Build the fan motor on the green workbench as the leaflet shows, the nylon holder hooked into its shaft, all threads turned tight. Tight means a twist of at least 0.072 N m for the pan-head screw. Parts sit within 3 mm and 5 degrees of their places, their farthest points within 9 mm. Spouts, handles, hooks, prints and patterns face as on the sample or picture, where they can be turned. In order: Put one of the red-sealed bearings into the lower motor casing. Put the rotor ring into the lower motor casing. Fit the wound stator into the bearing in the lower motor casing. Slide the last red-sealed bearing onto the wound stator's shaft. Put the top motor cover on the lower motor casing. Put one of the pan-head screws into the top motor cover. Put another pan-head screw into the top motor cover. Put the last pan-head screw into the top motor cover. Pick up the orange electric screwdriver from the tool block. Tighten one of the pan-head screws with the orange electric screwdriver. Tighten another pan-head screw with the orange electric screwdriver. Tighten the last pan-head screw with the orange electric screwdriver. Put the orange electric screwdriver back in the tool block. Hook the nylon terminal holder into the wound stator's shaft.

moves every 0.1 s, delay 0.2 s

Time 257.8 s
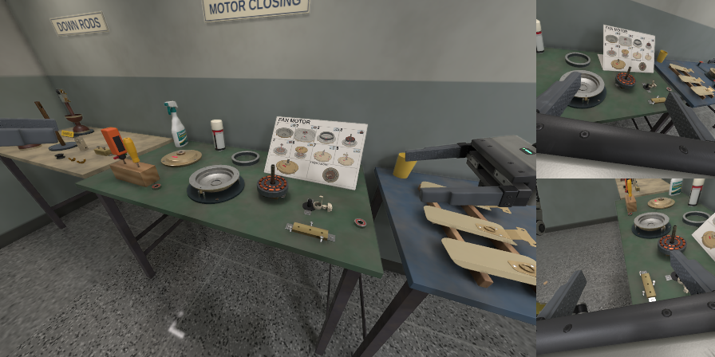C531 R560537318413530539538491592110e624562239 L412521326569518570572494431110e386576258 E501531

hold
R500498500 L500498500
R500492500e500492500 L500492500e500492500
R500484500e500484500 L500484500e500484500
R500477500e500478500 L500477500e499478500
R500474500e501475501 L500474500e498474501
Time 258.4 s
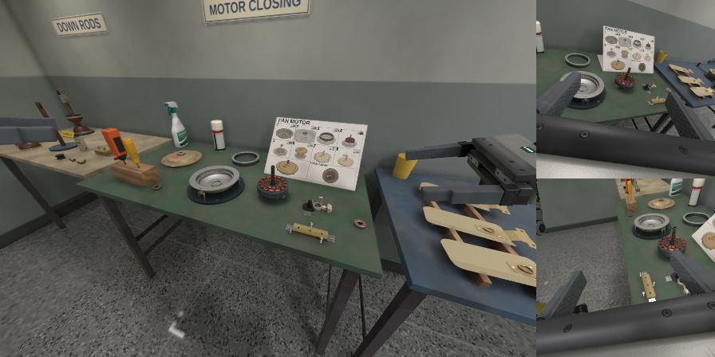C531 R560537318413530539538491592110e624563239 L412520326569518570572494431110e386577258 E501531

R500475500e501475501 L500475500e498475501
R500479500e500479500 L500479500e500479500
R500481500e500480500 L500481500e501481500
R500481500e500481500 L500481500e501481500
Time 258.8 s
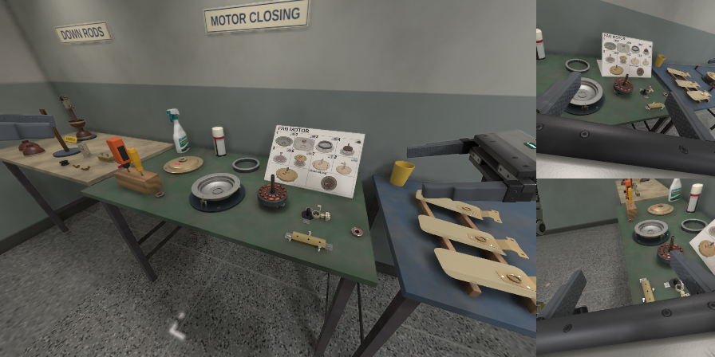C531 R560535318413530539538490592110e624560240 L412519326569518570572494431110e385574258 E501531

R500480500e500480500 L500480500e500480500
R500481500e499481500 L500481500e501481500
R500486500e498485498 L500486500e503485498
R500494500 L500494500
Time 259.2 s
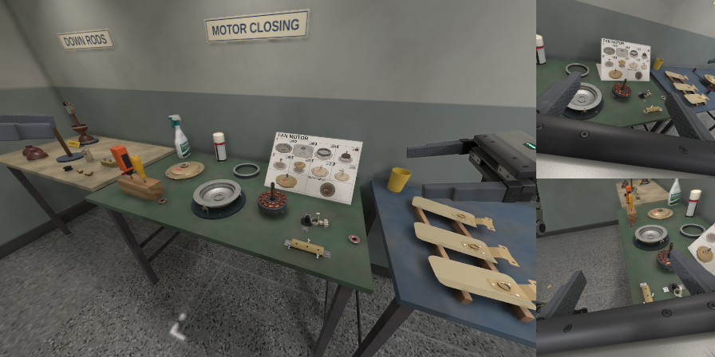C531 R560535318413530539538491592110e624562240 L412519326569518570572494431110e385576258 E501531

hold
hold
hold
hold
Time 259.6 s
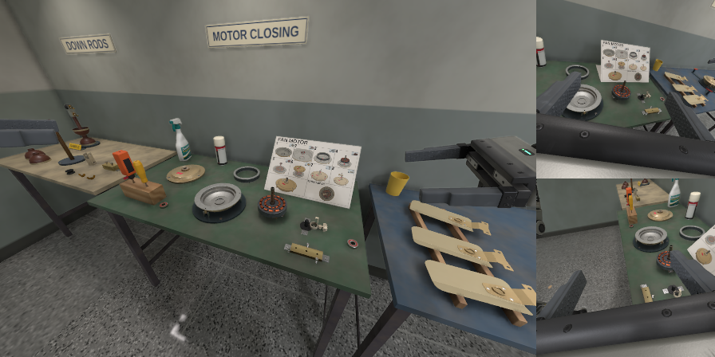C531 R560537318413530539538491592110e624562239 L412521326569518570572494431110e386576258 E501531

hold
B500500505
B501500515
B503500527
R499500501 L499500500 B504500538
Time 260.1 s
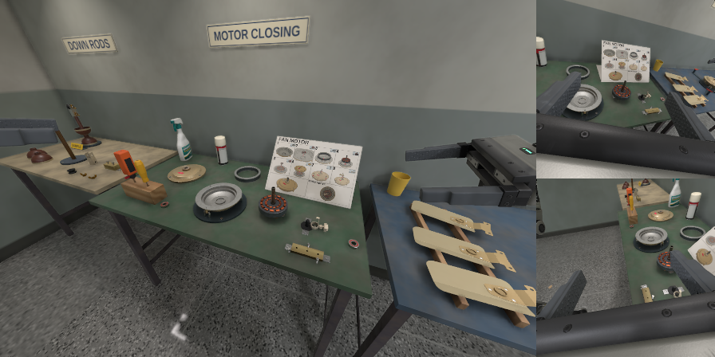C531 R560537318413530539538491592110e624562239 L412521326569518570572494431110e386576258 E501531

R499500501 L499500500 B504500548
L499500499 B505500556
B506501564
B506501570
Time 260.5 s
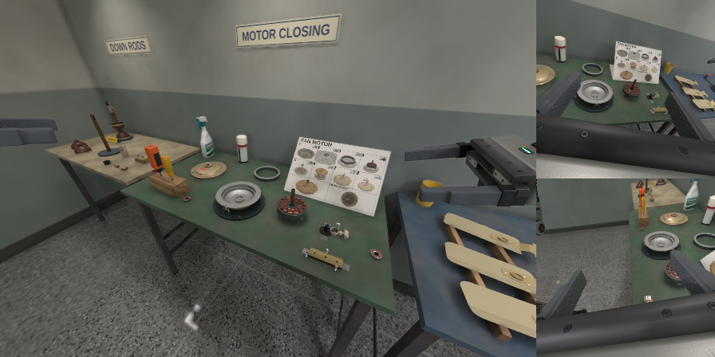C531 R560537318413530539538491592110e624562237 L411521326569518570572494431110e387576260 E501531

R499500500 L499500500 B506500574
B507500576
R500500500 B507500577
B507501576
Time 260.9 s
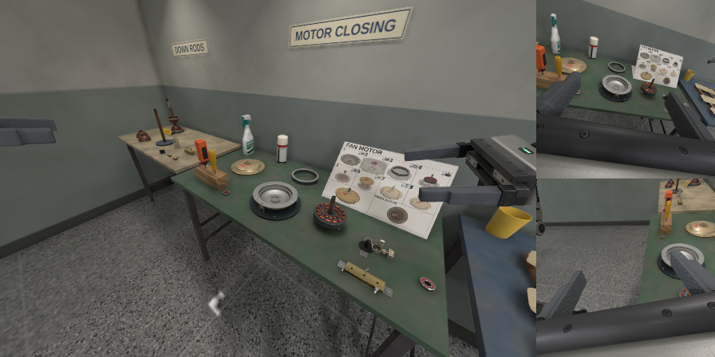C531 R560537318413530539538491592110e624562236 L411521325569518570572494431110e387576261 E501531

B507501574
B506501569
B505500562
B505500554
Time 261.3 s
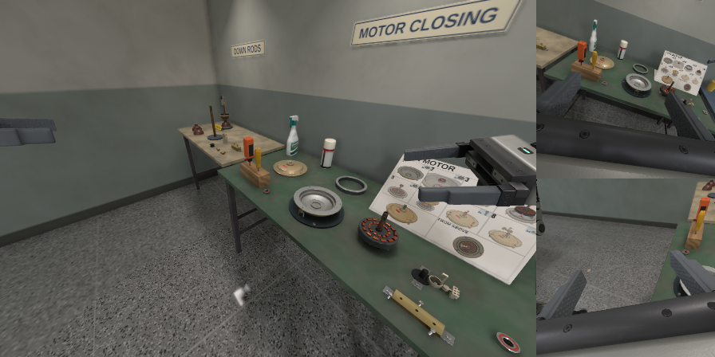C531 R560537318413530539538491592110e625562236 L411521325569518570572494431110e387576260 E501531

L501500500 B504500545
R501500500 L501500501 B503500535
B502500525
B501500513
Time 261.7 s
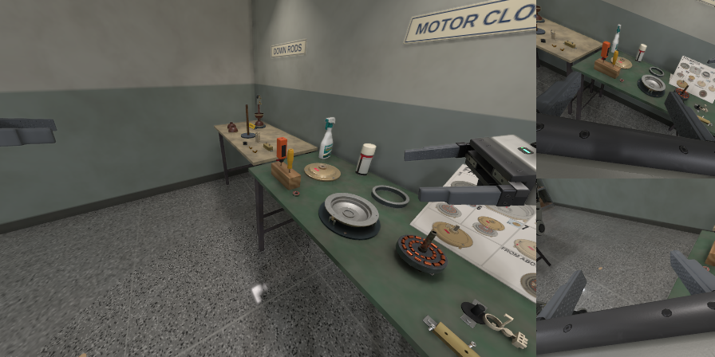C531 R560537318413530539538491592110e624562238 L411521325569518570572494431110e386576259 E501531

R501500500 L501500501 B503500504
B509500499
B519500499
B529500500
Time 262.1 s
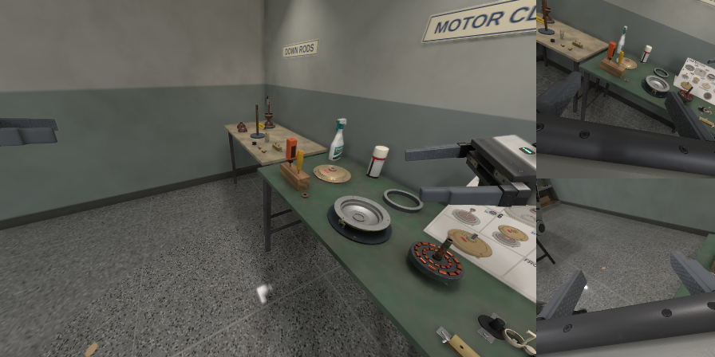C531 R560537318413530539538490592110e624562240 L411521326569518570572494431110e386576258 E501531

B539500501
B547500500
B554500500
B559500500
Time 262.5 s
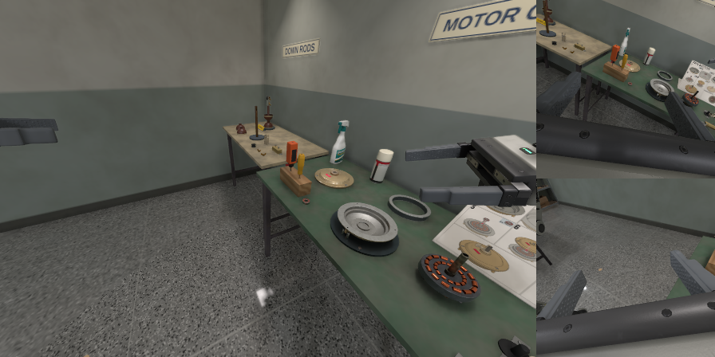C531 R560537318413530540538490592110e624562240 L412521326569518570572494431110e386576258 E501531

B563500500
B566500500
B567500500
B567500500
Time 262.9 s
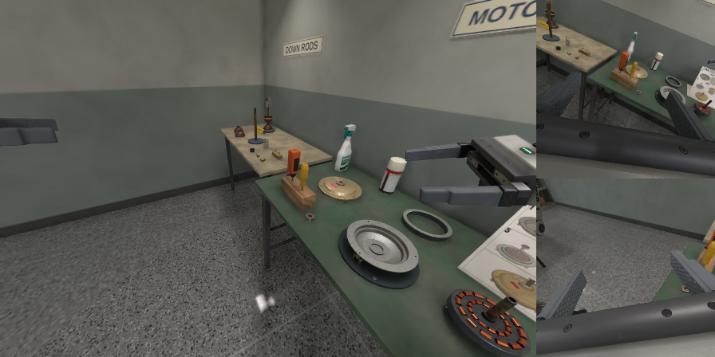C531 R560537318413530539538491592110e624562236 L412521326569518570572494431110e386576254 E501531

B566500500
B562500501
B557500501
B551500500
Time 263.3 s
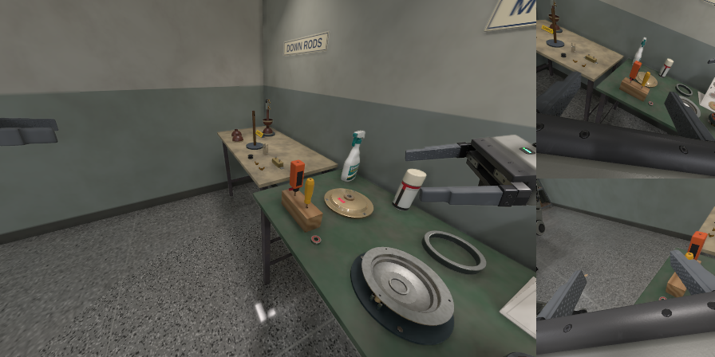C531 R560537318413530539538491592110e624562239 L412521326569518570572494431110e386576258 E501531

B544500499
B536500500
B527500500
B517500500
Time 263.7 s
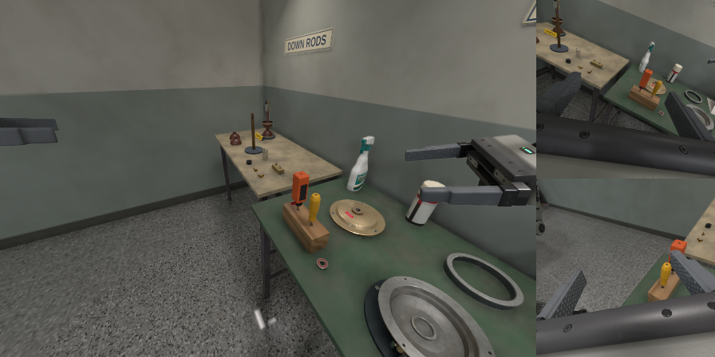C531 R560537318413530539538491592110e624562237 L412521326569518570572494431110e386576256 E501531

B507500500
B501500496
B500500488
B501500478
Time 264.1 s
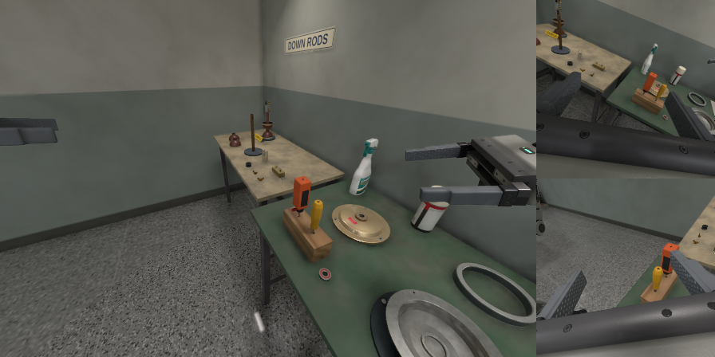C531 R560537318413530539538491592110e624562239 L412521326569518570572494431110e386576258 E501531

R501501500 L501500501 B503500468
L501500501 B504500459
R501500500 B504500451
B504500444
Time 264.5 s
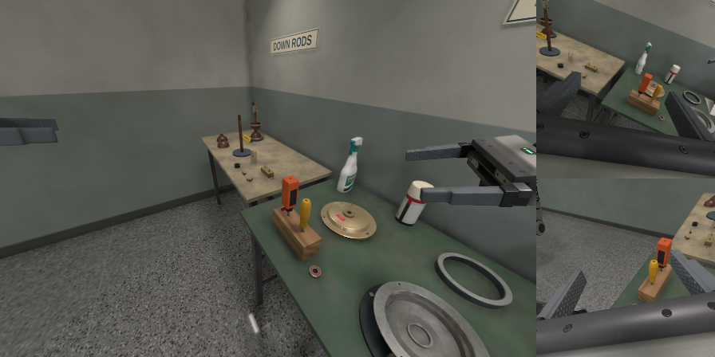C531 R560537318413530539538490592110e624562241 L412521326569518570572494431110e385576256 E501531

L501500500 B504500437
B505500431
B505499427
B505499423
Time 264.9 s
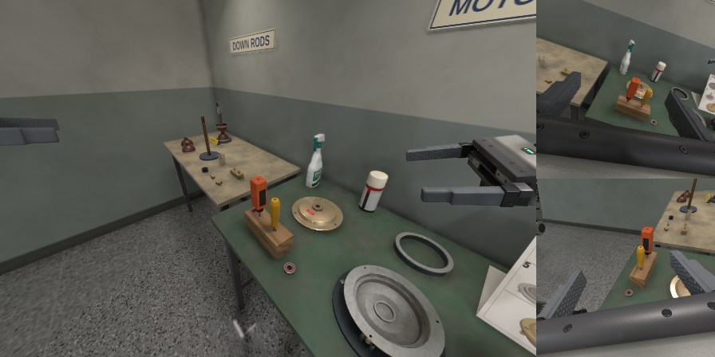C531 R560537318413530539538491592110e623562242 L412521326569518570572494431110e385576255 E501531

R501500499 B505500421
B505500420
B506500420
B506499421
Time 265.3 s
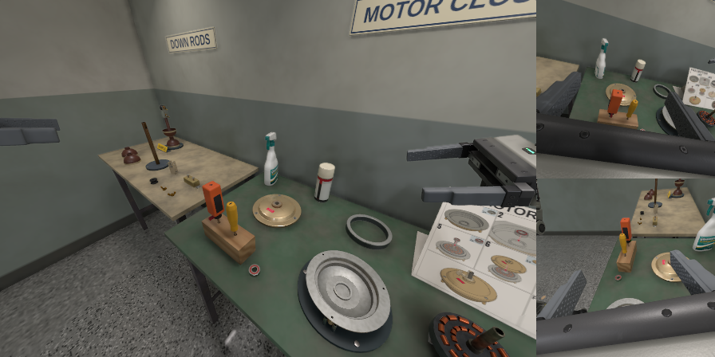C531 R561537318413530539538491592110e623562243 L412521326569518570572494431110e385576254 E501531

B505499423
B505500427
B504500432
B504500438
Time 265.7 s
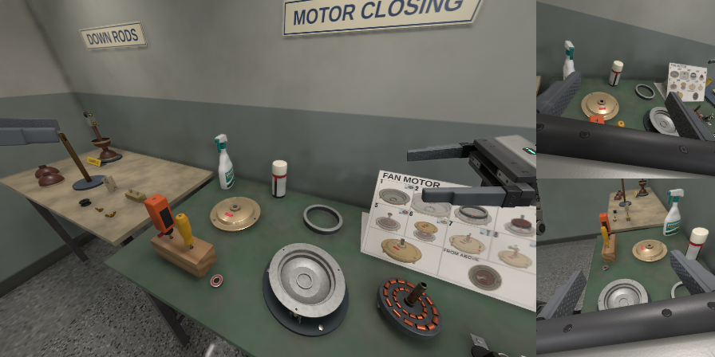C531 R561537318413530539538491592110e624562239 L412521326569518570572494431110e386576258 E501531

R499500500 B504500444
B504500451
B503500459
L499500499 B502500469
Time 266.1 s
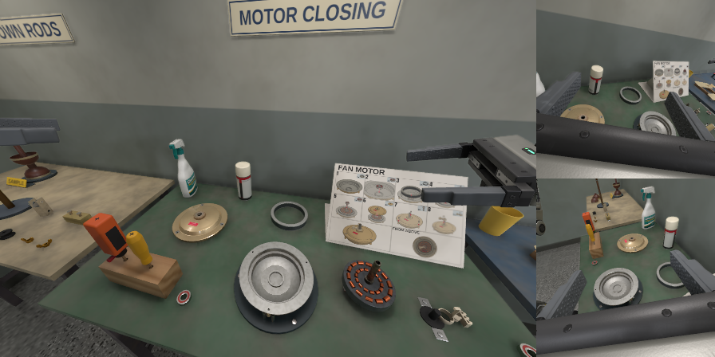C531 R560537318413530539538491592110e623562241 L412521326569518570572494431110e385576256 E501531

R500500500 B501500478
R499500501 B501500487
L499500499
hold
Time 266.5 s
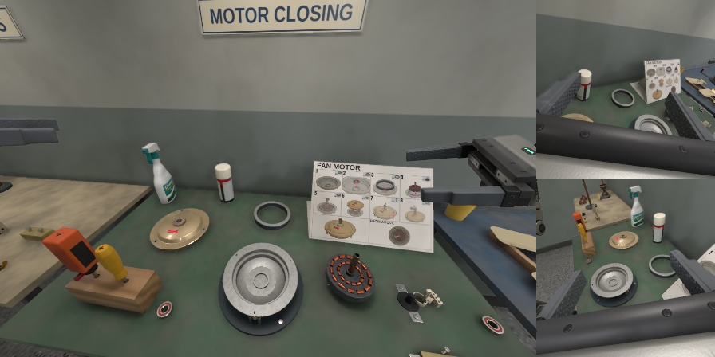C531 R560537318413530539538491592110e624562240 L412521326569518570572494431110e386576257 E501531

hold
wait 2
E500505
E498525
E496551
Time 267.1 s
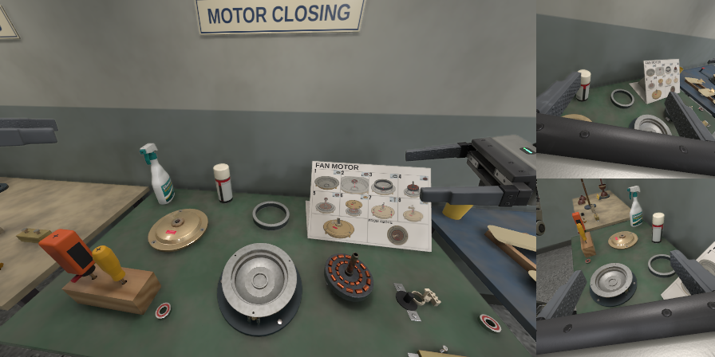C531 R560537318413530539538491592110e624562239 L412521326569518570572494431110e386576258 E501531

E495567
E495562
hold
hold
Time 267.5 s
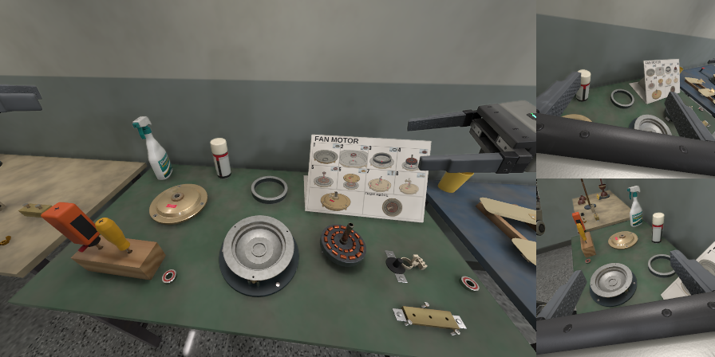C541 R559534320413530538537491592110e624559242 L410517326568518571573494432110e386573258 E501541

hold
hold
hold
hold
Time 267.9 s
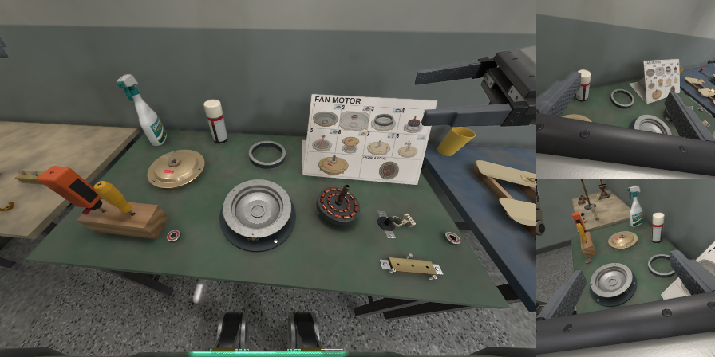C549 R558531322412530537536491593110e624556245 L409515326567518572574494432110e385570258 E500549

hold
R505506499499503499460 L505506504499500501476
R511513498498506498460 L512513509498499502500
R519522497497510496460 L522521516497498503500
R526530496497514495475 L529529521496498504500
R530534495496516495500 L532533524496498504500
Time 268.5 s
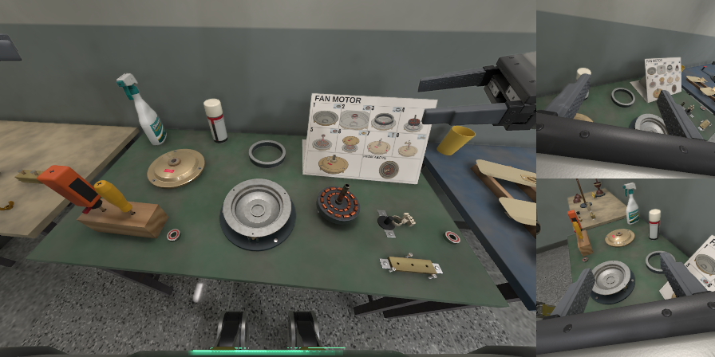C549 R560534322414532541540491591071e623558243 L412518328567520572574494433086e386571258 E500549

R531534494495516495500 L533533524496498504500
R531534494494516494500 L533533524496498505500e510509506
R531534494494516494500 L533533524496498505500e511508509
R531534494494516495500 L532532525495498504500e511506511
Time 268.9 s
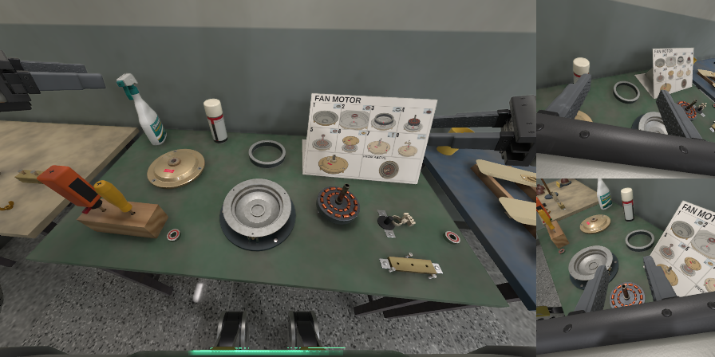C549 R571546320426539555557492582046e618568231 L423529337563527572576495435086e389575258 E500549

R531534494494516496500 L532532525495497504500e513505513
R532534493493516496500 L533533525495497505500e515506515
R532534493493516497500 L533533524496498505500
R531535493493516497500 L532533524495498504500
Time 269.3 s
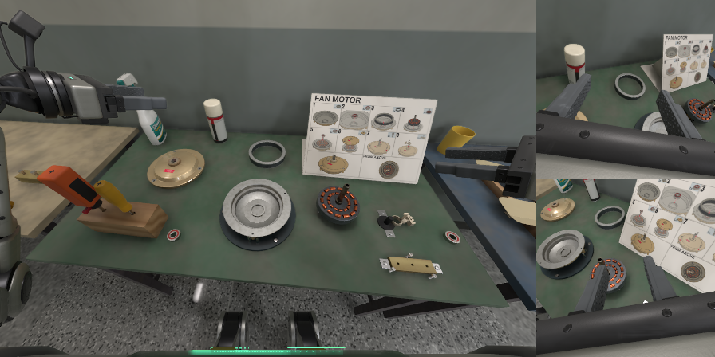C549 R586563317447551568576494564046e612575220 L440545349558537572579496439086e395579263 E500549

R531534492493516497500 L532532525495497504500
R531534492493516498500 L532533525495497504500
R531535492493516498500 L532533524495498504500
R530535492493516499500 L532533524495498504500
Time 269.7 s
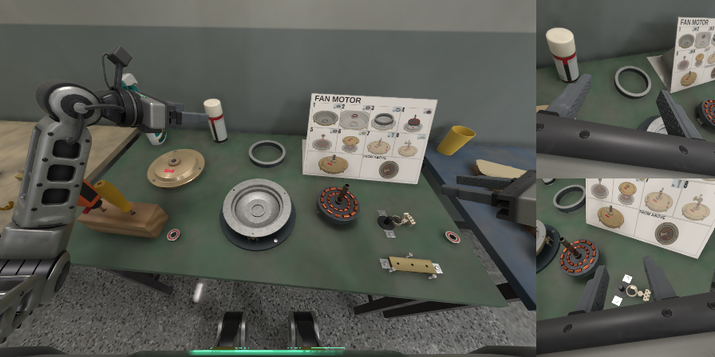C549 R600578314466560573590496544046e606578211 L454560360553546571581497441086e403581271 E500549

R530535491492517499500 L532533524495498504500
R530535491492517499500 L532534524495497504500
R529536491493516500500 L532534524495497504500e533502516
R527536492493516501500 L532535523495498504500e534500516
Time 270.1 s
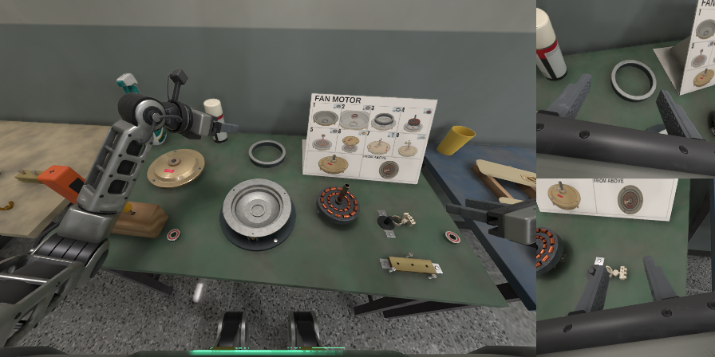C549 R614593310486568572598498521046e602580206 L469574371548555569583498444086e414583278 E500549

R525533492493515501500 L531535523495498504500
R520525494495511500500 L530535523495497504500
R513517496497507500500 L530535523495497504500
R506509498498504500500e495505503 L530536522495498503500
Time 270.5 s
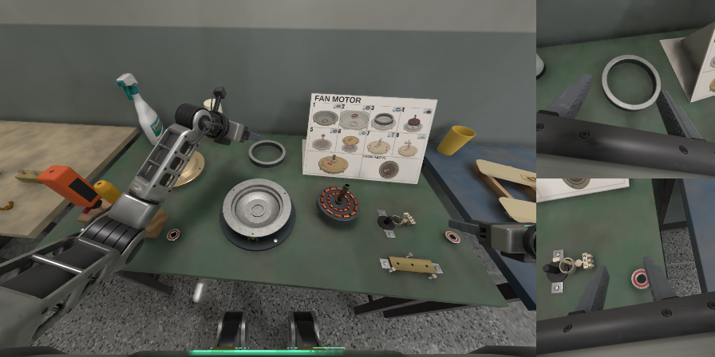C549 R626608306501576565600500498046e598582205 L483590381542563566585499447086e428582286 E500549

Re496504503 L528535520495498503500e529480519
L521527516496498503500e520479518
L512517511497498502500e513483513
L505508505e507491506
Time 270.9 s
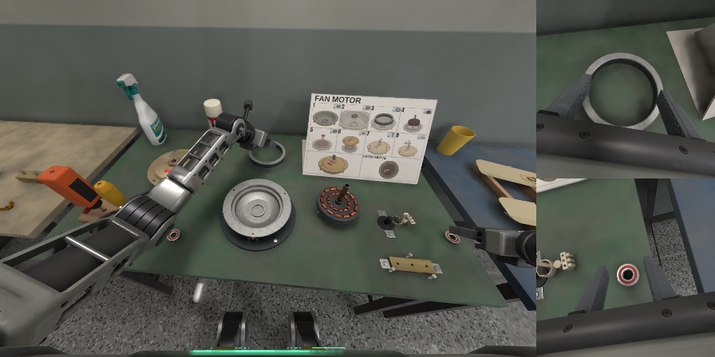C549 R629613305506578562600500491046e597584206 L496605390536570562586500449086e443576293 E500549

L501502502e502497502
hold
hold
R500504500
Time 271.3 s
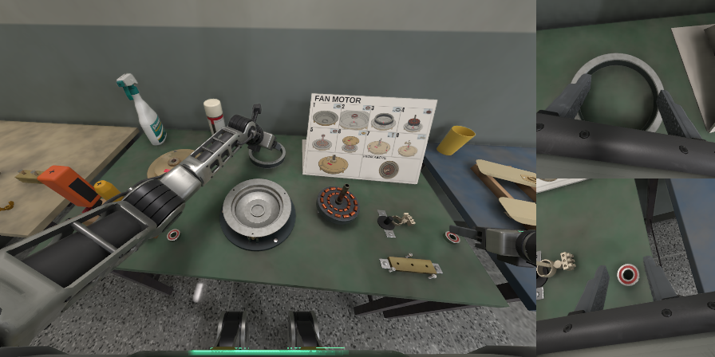C549 R629613305506578562600500491046e597584206 L500610393534572561587501451086e446571297 E500549

R499510501e491508504
R499516501e485514507
R499519501
R499516501
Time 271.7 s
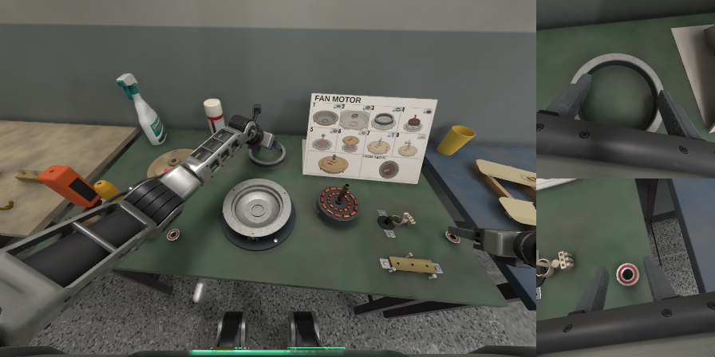C549 R629615305506578563600500491046e595586207 L500609393534572561587500451086e446571297 E500549

R500509500
hold
hold
R499500500500500500460
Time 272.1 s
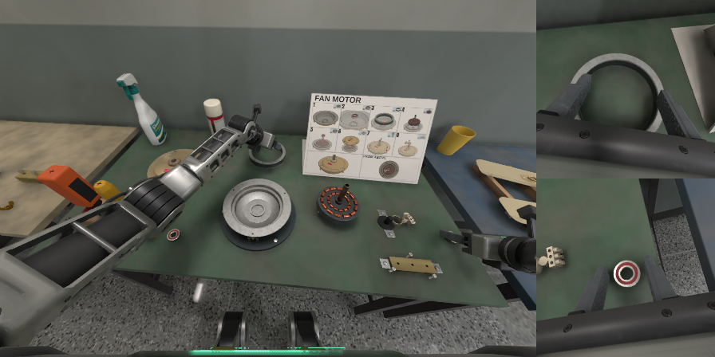C549 R629621306506578562600500491046e592589208 L500610393534572561587500451086e446571297 E500549

R500500500500500500460
R500500500500500500466
hold
hold
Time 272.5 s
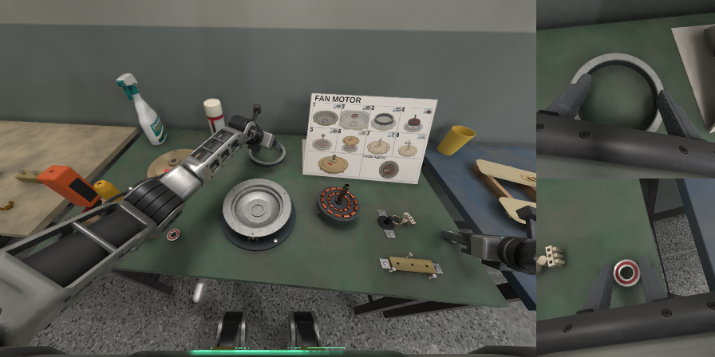C549 R629622306506578563600500491033e592589208 L500610393534572561587500451086e446571297 E500549

hold
R500495501
R498487503500499500500
R495474507500497500500
R490463510500495500500
R481459513500493500500
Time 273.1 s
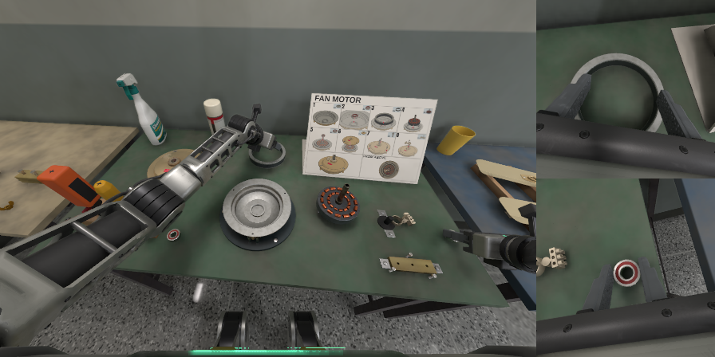C549 R628619306506578563600500491033e592588209 L500610393534572561587500451086e446571297 E500549

R471461515500491500500e512497516
R463466515500491500500e500509526
R458470515500492501500e488518534
R455475514500492501500e487516534
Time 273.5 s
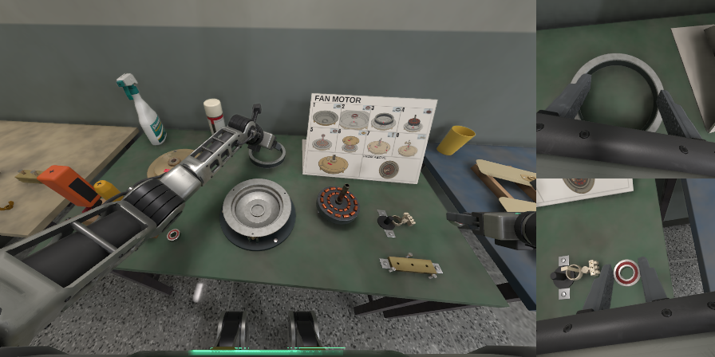C549 R620603312500578563600500501033e598586214 L500610393534572561587500451086e446571297 E500549

R452479513500491500500
R450483512500491500500
R449486512500491500500e494506525
R448489511500491501500e480513532
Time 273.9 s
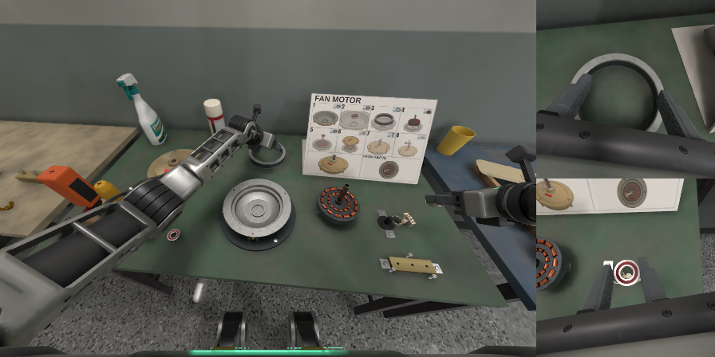C549 R601591318491578562599500514033e595592227 L500610393534572561587500451086e446571297 E500549

R448490510500492501500e470515536
R447492509500492500500e467514534
R447494509500491500500e467511530
R447496508500491500500e467508526
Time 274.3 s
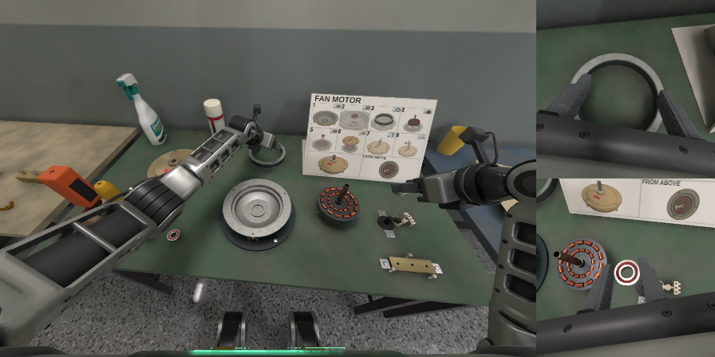C549 R578586322483578560596500526033e587596240 L500610393534572561587500451086e446571297 E500549

R446498508500492500500e467506521 L500500500
R446500507500492501500e468504517
R446502506500491501500e469503513
R447503505500491500500e470502510
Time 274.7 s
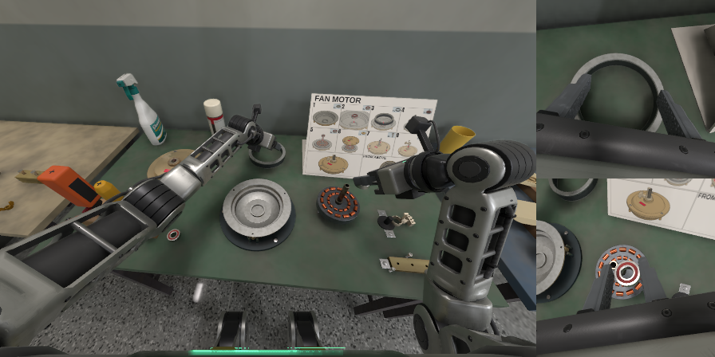C549 R558584325477578558593499537033e573600252 L500610393534572561587500451086e446571297 E500549

R447504505501492500500e464502506
R447507504500492501500e456502500
R447510503500491501500e462501497
R448513502500491500500e478500497
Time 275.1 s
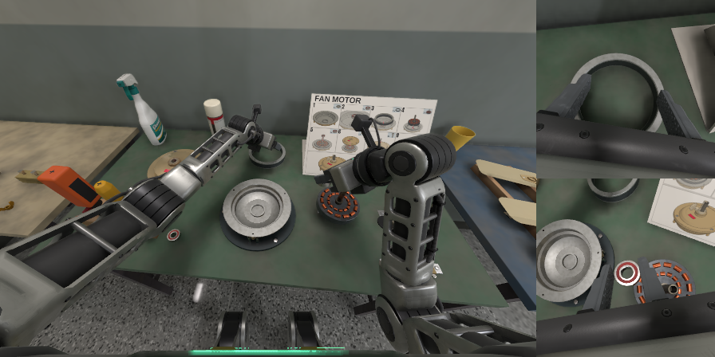C549 R531586328469578555587500550033e559601257 L500610393534572561587500451086e446571297 E500549

R449516500500492500500e490500497
R451520498500492500500e498501496
R455526495500492501500e501502493
R465533492500492501500e507504488
